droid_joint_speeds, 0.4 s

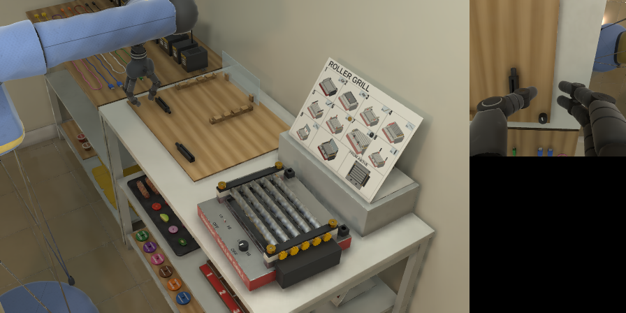R joints 90 9 -111 94 -69 -1 2, 699 107 984, -1 0 -100, -99 12 1, 37, tips 0 -31 176, 15 29 178, -15 29 178. Torso joints 907. Base. Camera -150 -1535 2160, 48 61 -63, 78 -62 0

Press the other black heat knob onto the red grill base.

[-0.07, -0.48, -0.06, -0.56, 0.04, 0.15, -0.54, 0.76, 0.000, 0.000, 0.000, 0.000, 0.000, 0.000, 0.000, 0.000, 0.000, 0.008, 0.000, 0.000, 0.000]
